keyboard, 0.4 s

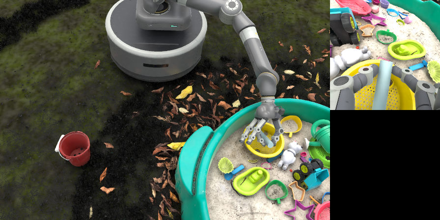R 514 1163 659, 4 58 -81, -97 -17 -17, 25, tips 0 -25 176, 30 118 163, 0 23 178, -30 118 163. Camera 1368, 3 82 58, 100 -4 0

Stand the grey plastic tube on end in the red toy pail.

> a1 r57 w24 i3 l3 x15 index 0 2 -1 ring 0 1 -1
